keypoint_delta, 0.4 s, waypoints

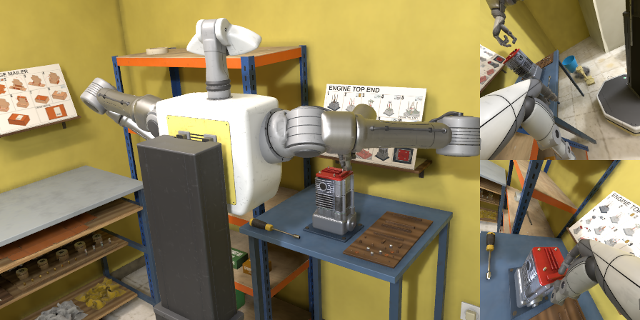R 324 552 1509, -3 100 3, -7 -4 100, 4, tips 17 36 123, 18 66 123, 7 47 80, -11 44 71. L -191 701 1604, 0 100 0, -93 0 36, 74, tips 9 10 133, 16 -112 134, 6 -47 81, -11 -43 72. Base. Camera 817, -2 31 95, 100 8 0

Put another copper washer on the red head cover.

R532544449500500504501500495t500500500i500500500m500500500r500500500 L500500500496500502504500499t500500500i500500500m500500500r500500500 B500500500
